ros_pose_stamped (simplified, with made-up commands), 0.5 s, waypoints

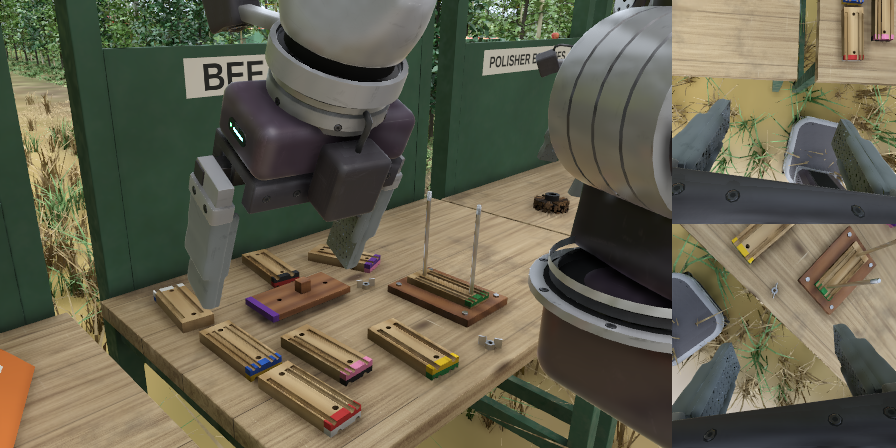R 381 -164 317, 32 7 -94, 88 -39 27, 87. L 207 356 364, 43 3 -90, 6 -100 0, 94. Base. Camera -104 505 514, 80 -49 -34, -52 -85 0
right_pose: {position: {x: 0.3807, y: -0.1639, z: 0.3167}, orientation: {x: 0.818, y: 0.551, z: 0.156, w: 0.060}}
right_gripper: {position: 0.0870}
left_pose: {position: {x: 0.2067, y: 0.3564, z: 0.3641}, orientation: {x: -0.974, y: -0.029, z: -0.223, w: 0.009}}
left_gripper: {position: 0.0940}
base: {forward: 0.0000, left: 0.0000, turn_left: 0.000}

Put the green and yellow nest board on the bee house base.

right_pose: {position: {x: 0.4159, y: -0.1349, z: 0.2544}, orientation: {x: 0.630, y: 0.751, z: 0.125, w: 0.152}}
right_gripper: {position: 0.0840}
left_pose: {position: {x: 0.2071, y: 0.3567, z: 0.3639}, orientation: {x: -0.974, y: -0.029, z: -0.223, w: 0.009}}
